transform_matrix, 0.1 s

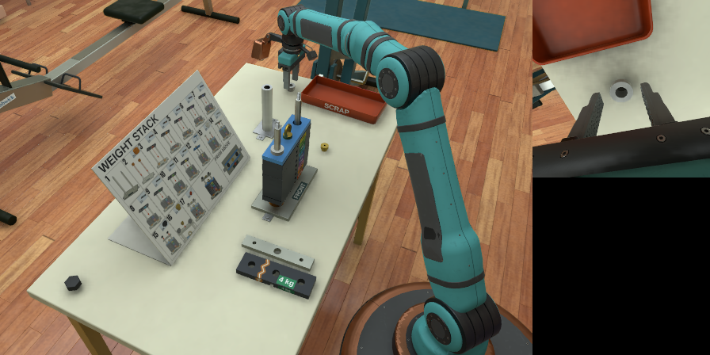R 961 87 37, 0 0 -100, -64 77 0, 52. Base. Camera -282 629 914, 67 -24 -71, -34 -94 0
matrix: -0.765 -0.644 -0.001 0.961 -0.644 0.765 0.002 0.087 -0.001 0.003 -1.000 0.037; gripper: 0.052
base: 0.000 0.000 0.000

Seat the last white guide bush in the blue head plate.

matrix: -0.765 -0.644 0.000 0.961 -0.644 0.765 0.003 0.088 -0.002 0.003 -1.000 0.024
